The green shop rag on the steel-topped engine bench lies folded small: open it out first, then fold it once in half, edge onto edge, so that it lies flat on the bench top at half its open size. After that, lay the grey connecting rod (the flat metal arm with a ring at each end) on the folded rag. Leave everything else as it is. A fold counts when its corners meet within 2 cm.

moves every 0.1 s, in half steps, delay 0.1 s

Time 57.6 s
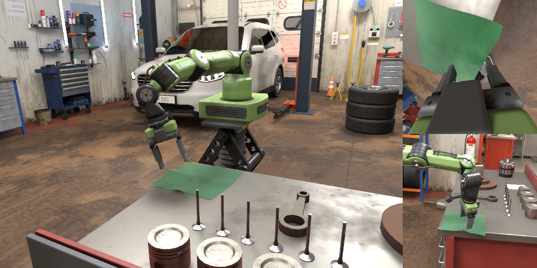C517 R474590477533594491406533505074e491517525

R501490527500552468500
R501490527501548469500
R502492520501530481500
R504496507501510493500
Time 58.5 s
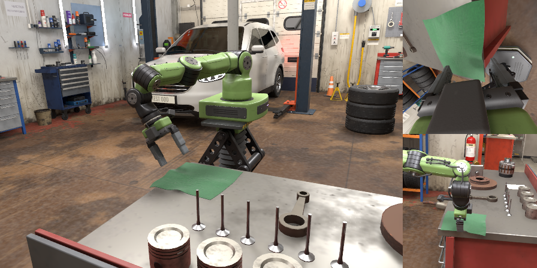C517 R474589482547585476424553538092e485522529

R514552497
R520564491
R524556489
R532538487e519524489
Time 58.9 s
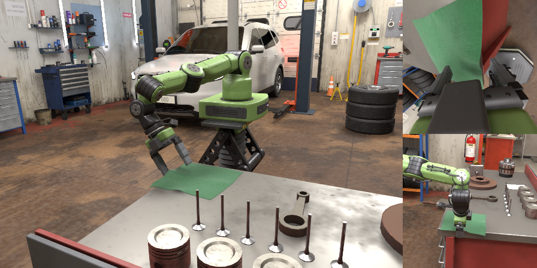C517 R477599481548585476424553538092e487528528

R533518486500500500484e513508490
R517490493e507494496
R499470503500500500465e496482500
R486464508e489478504
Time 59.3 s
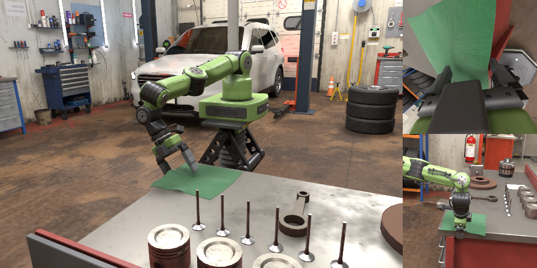C517 R482602479548585477424553538085e490531526

R485472511500500500460e483480510
R487482510500500500472
R491488508498500501465
R491496508
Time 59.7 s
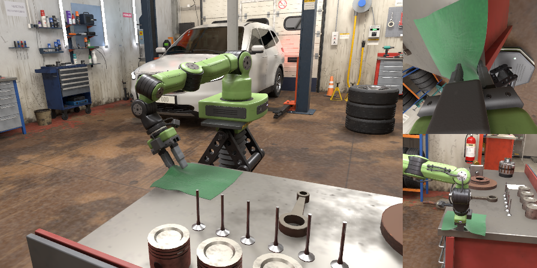C517 R478597480547585476424553538030e487527528

R489500509500500500477
R489504509
R491504508
R496502505
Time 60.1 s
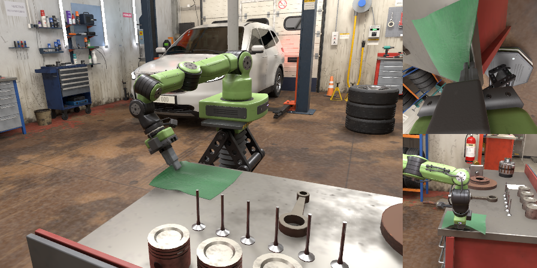C517 R476598482547585476424553538002e485526530

hold
hold
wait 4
R503498501e489494509
Re472488523
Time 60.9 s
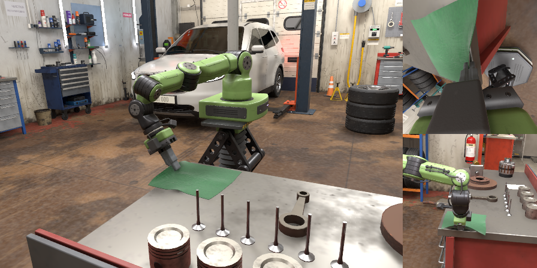C517 R475598482547585476424553538002e484527530

Re461484536
Re458484540
R500494500e464480539
Re470482533
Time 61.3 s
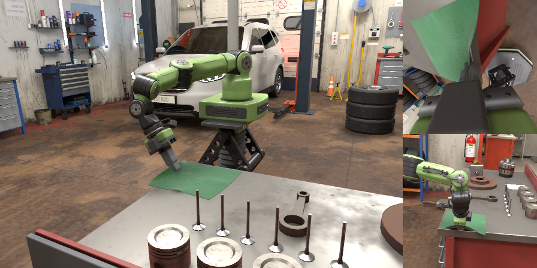C517 R475598482547585476424553538002e477524536

Re476480527
Re482480524
Re485478518
Re490480515
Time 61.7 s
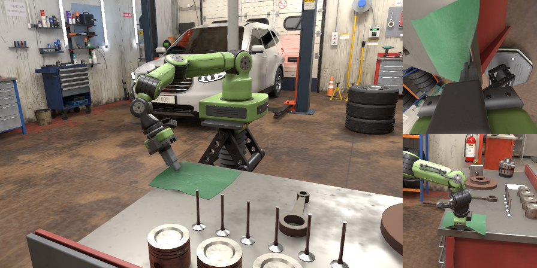C517 R475598482547585476424553538002e472519542

Re493478511
Re495480507
hold
Re501484502
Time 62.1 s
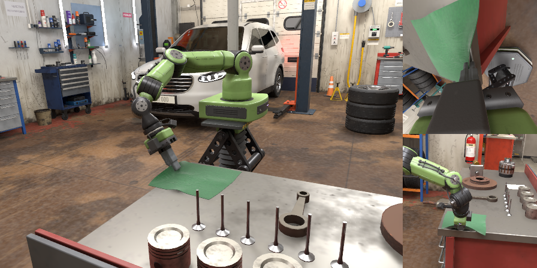C517 R475598482547585477424553539002e471515545

hold
Re503482498
hold
Re507490492
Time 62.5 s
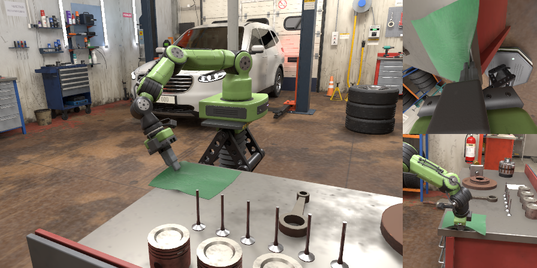C517 R475598482547585476424553539002e471512544

hold
Re510498485
hold
R507488501506500510500e524472477
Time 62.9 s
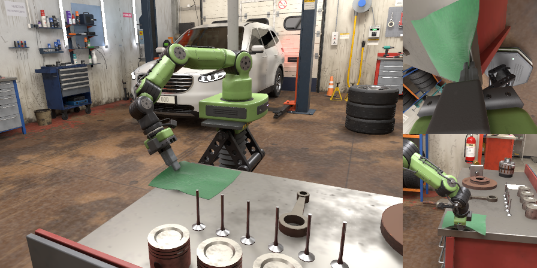C517 R475598482547585476424553539002e473511542

R510474497519506533500e565418452
R520460491527506551500e604390432
R531458482530504557500
R541470479531500554500
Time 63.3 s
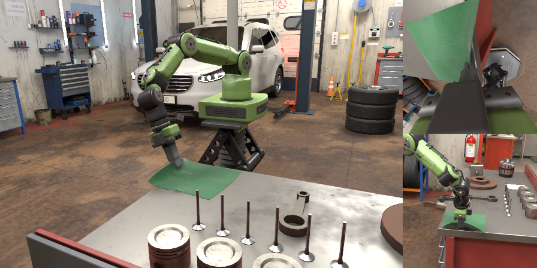C517 R477594481529595485417532545002e484497534

R546480476531500554500
R550488474530500552500
R553490472526500550500
R553490472526500545500
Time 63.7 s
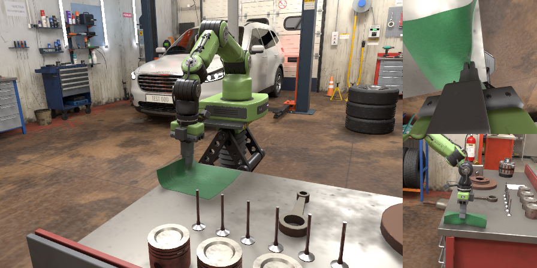C517 R486589476491599506413490548002e512491520

R553488472525500544500
R556490473520500539500
R559494471514500533500
R558506472507500521500
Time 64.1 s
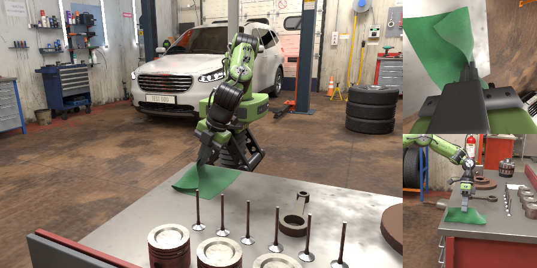C517 R497587469462590521422456544002e536505513

R555526476500500504500
R545538482494500490500
R537544484490498483500
R525534488491498484500
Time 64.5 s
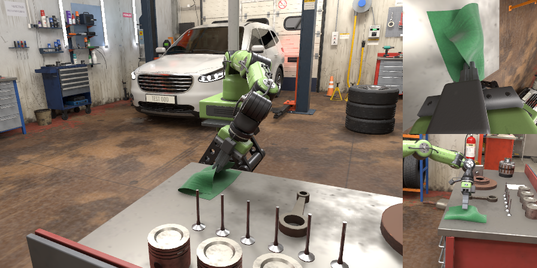C517 R508592464456587522425451543002e543520512

R513518495495500491500
hold
R499498503499500498500
hold
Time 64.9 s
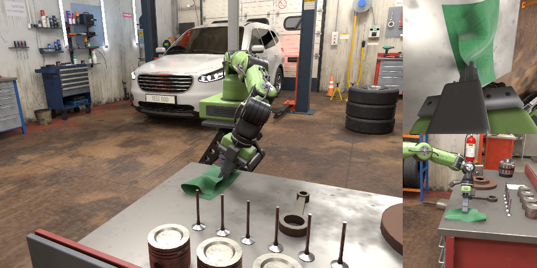C517 R512597462462591518421458545002e541522512

hold
R501494502500500500510
R504490500498500501523
R504490500
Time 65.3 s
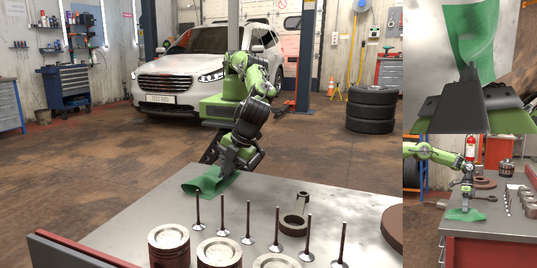C517 R512596462463591518421459545002e541521511

R504486500499500498500
R508474498497500490500
R511462496495500482500
R511456496493500479500
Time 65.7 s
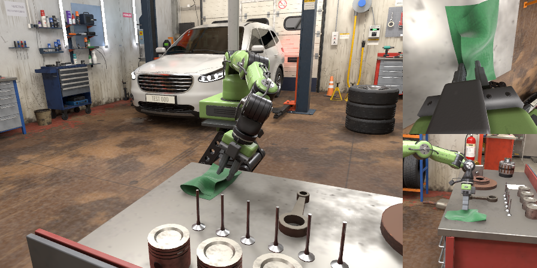C517 R514594461465592517420461545025e541518511

R511460496493500479500
R508474498
hold
hold
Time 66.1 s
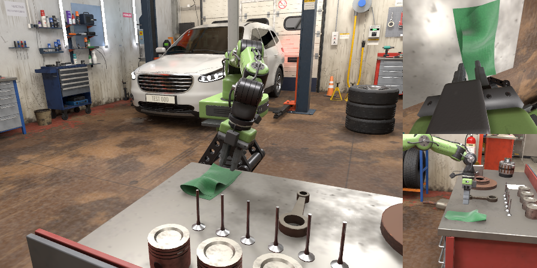C517 R516586459477596513416474547025e537508512

R499496503
R494498506498500497511
R479506516493500488500
R465516527487500477525
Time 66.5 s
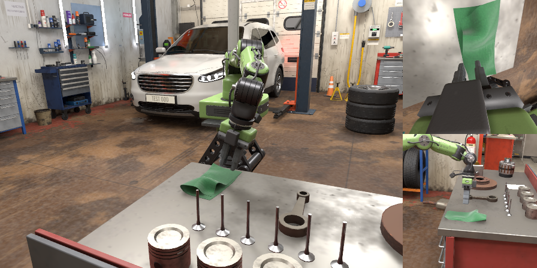C517 R516587459478597513415474547025e537507512

R459522533483500470500
R460526532482500469500
R474530524488500479500
R486534512
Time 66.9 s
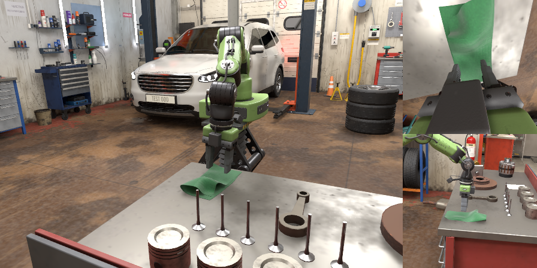C517 R508592465496600502413495548050e520496516

R498536505499500498500
R499532503
R499518503
hold
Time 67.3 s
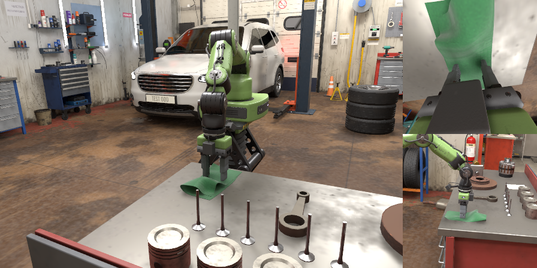C517 R506599466500600500412500548050e516500516

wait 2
R499502503
R499504503
hold
R499504503
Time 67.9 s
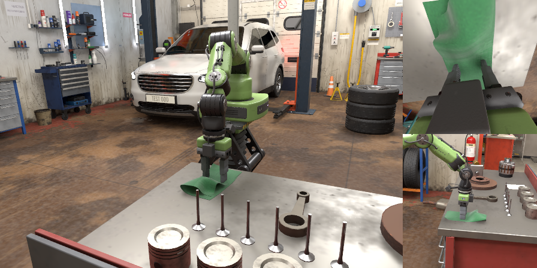C517 R506600466501600500412501548050e516500516

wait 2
R499502503
R498502504501506502500
R497502506501530502500
R494502510501556502500
R492502514501572502500
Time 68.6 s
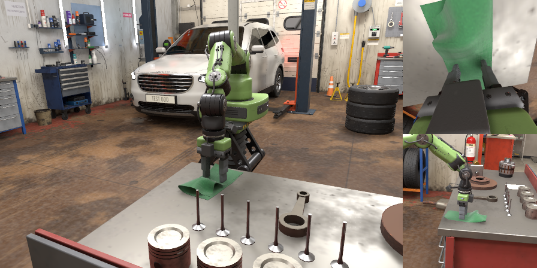C517 R506600467500600500420501560050e515500516

R490502515501576502500
R489502513501576502500
R487502514503574501500
R479502519502574499500
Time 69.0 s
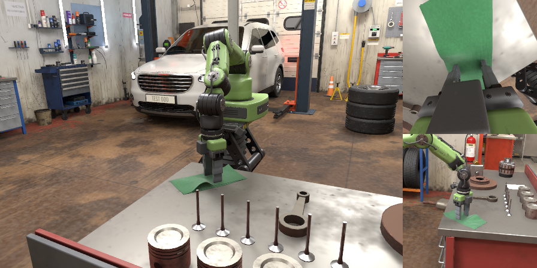C517 R504600469500600499462501592050e512499518

R470502524500574500500
R456502532501572502500
R446502538503570501500
R440502541503568501500
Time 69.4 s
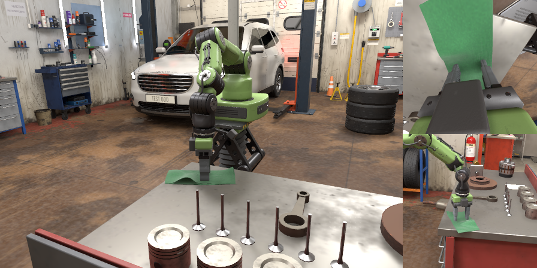C517 R497600473500600499513501599050e506498520

R440502541502566499500
R443502537502562499500
R450502533502554499500
R469502522503534501500
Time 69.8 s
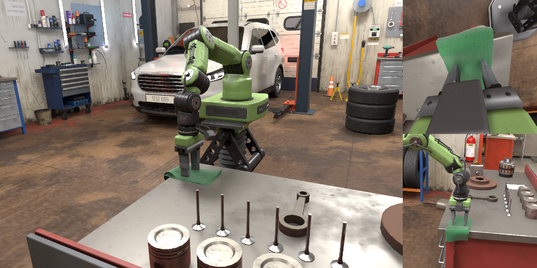C517 R486600480500600499555500584050e496498525

R493502511
R519502496503498501500
R540502486502492499500
R555502480502488499500
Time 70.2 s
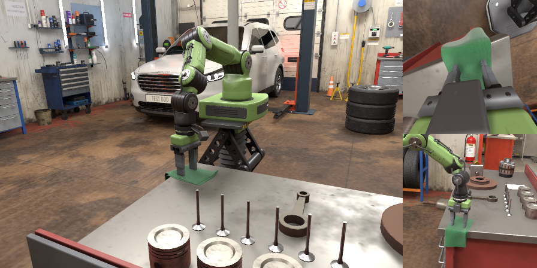C517 R485600481500600500561500579050e494498526

R561502477500486500500
R561502477500488500500
R561502477502488499500
R561502477502486499500
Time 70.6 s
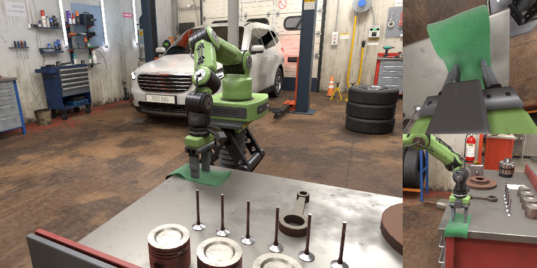C517 R497600476499600499555501584050e501498523

R561502477502486499500
R556502482501488497500
R548502484501490497500
R530502492
